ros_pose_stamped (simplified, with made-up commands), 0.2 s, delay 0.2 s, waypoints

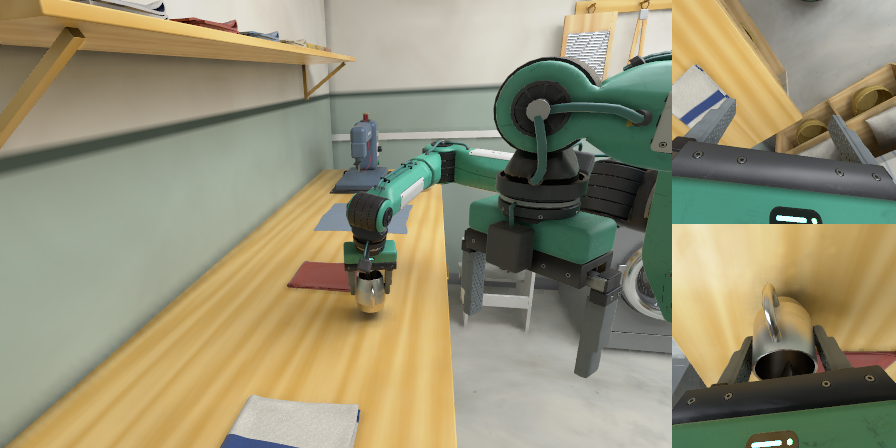R 447 -555 67, -14 -22 -97, 84 -54 0, 67. L 607 -82 285, 0 0 -100, 0 100 0, 110. Camera 928 113 522, -48 -81 -34, -85 53 -5
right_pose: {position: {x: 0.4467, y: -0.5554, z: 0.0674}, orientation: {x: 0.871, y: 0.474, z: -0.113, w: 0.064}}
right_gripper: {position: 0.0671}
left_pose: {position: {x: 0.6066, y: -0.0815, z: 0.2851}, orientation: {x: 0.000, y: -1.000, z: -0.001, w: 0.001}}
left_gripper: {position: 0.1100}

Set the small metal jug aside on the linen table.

right_pose: {position: {x: 0.4468, y: -0.5544, z: 0.0831}, orientation: {x: 0.871, y: 0.474, z: -0.114, w: 0.064}}
right_gripper: {position: 0.0575}
left_pose: {position: {x: 0.6067, y: -0.0810, z: 0.2851}, orientation: {x: 0.001, y: -1.000, z: 0.000, w: 0.001}}
